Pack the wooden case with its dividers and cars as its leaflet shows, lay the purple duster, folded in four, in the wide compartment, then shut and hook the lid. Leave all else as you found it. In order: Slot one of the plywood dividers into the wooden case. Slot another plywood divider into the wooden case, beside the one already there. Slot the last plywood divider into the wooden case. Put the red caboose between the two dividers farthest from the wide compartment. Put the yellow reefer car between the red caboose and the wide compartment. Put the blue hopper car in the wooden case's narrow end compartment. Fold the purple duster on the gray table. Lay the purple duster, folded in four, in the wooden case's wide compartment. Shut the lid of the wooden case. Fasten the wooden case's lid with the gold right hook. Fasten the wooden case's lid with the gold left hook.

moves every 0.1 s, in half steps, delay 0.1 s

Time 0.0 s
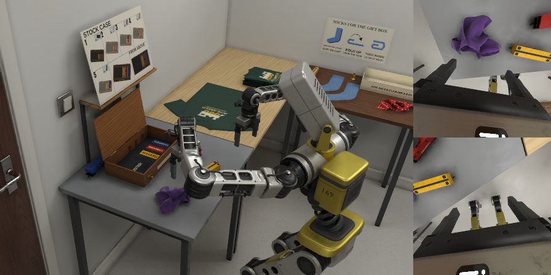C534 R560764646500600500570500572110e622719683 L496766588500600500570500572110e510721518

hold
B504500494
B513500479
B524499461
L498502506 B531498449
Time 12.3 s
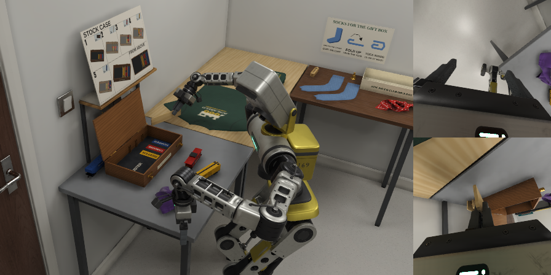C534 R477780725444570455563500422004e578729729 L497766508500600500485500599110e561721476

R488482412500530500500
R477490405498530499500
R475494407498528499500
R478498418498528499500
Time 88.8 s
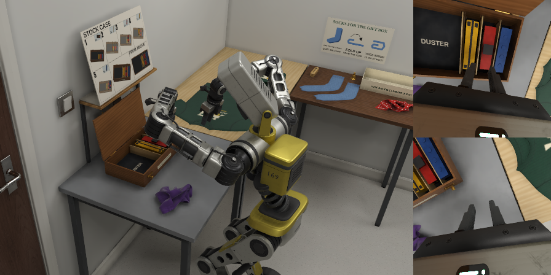C534 R514768681480597516557498582032e582702710 L466771659485597521551489585029e467710572

R452528407499466489500e401492461 L515514382509514488500e478510362
R451528402497464489500e400500455 L515514382509514488500
R451528404497464487500 L515516380509514490500
R451528404497464487500 L515516380509514490500
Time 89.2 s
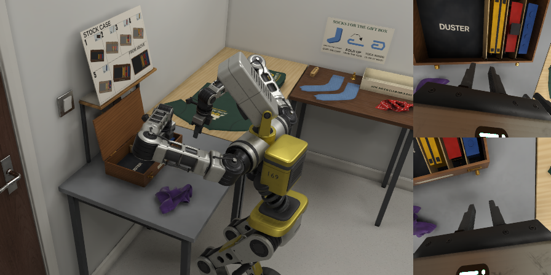C534 R504774660486598510533495594032e560701701 L470774633495595530558478578029e464714541

R451528404497464489500 L515516380509516488500
R451528404494462492500e421526438 L517516380507516487500
R451528404494462492500 L517514380507514489500
R453528405494464492500 L515514382509514490500
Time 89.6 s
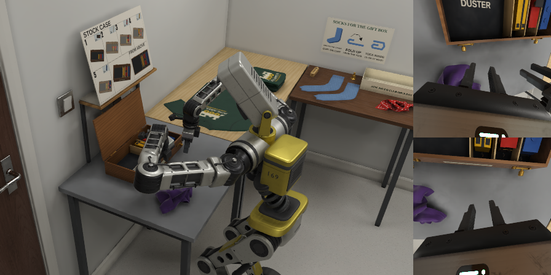C534 R492781636493600504501497600032e542708687 L474777603507592538565467568029e474725510

R453528405493464494500 L514514386509514488500
R451526404493464494500e444542421 L513512396507514489500
R454526409493466494500e452542417 L510510416504510493500
R461524421493470494500e463538422 L507508444503506495500
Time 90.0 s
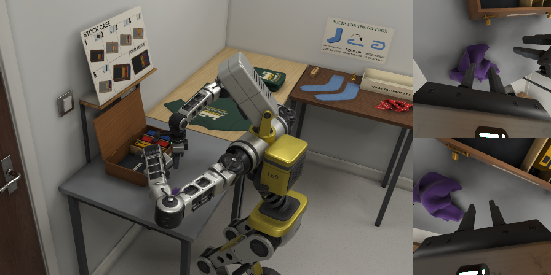C534 R482786618498600498477501597032e529717669 L476779583516589542568459560029e494736491

R468518440495476497500 L504506470501504496500
R479510463496484499500 L501502488
R489506480498492499500 L499500496
hold
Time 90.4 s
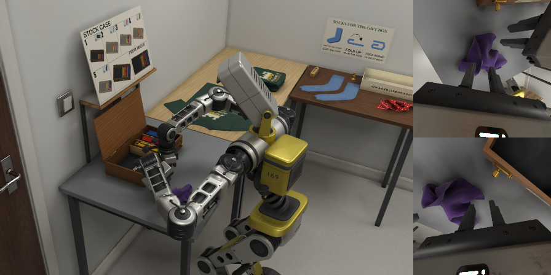C534 R476790606502600495462506592032e525723659 L477779577519588543569457558029e498737489

R498500499
hold
R498500499
hold
R500500500
